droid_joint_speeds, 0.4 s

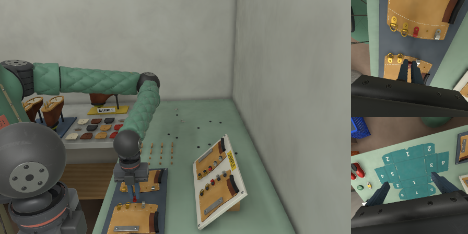R joints 6 105 1 122 106 -87 31, 548 -541 323, 0 0 -100, 0 100 0, 110. L joints 78 25 -93 121 75 -88 6, 555 -63 58, 0 0 -100, 100 0 0, 10. Torso joints 635. Base. Camera 734 -809 707, -3 90 -43, 100 1 -4

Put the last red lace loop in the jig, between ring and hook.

[0.00, 0.00, 0.00, 0.00, 0.00, 0.00, 0.00, 0.00, -0.05, -0.01, -0.04, -0.02, -0.07, 0.03, -0.03, 1.00, 0.000, 0.000, 0.000, 0.000]
